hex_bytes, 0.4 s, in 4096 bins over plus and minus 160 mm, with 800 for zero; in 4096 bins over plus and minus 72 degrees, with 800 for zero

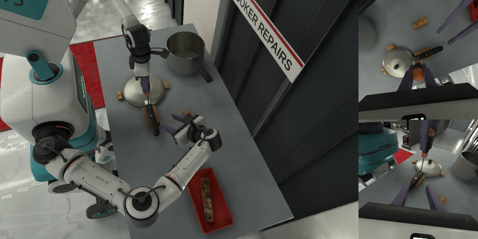R -21 844 491, -55 57 60, 73 0 68, 54. L -118 770 610, 0 100 1, 5 1 -100, 29. Base. Camera 971, 2 86 51, 100 -2 0

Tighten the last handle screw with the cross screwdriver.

8008008008008008009468067FD8017FC807D85DA3800800800
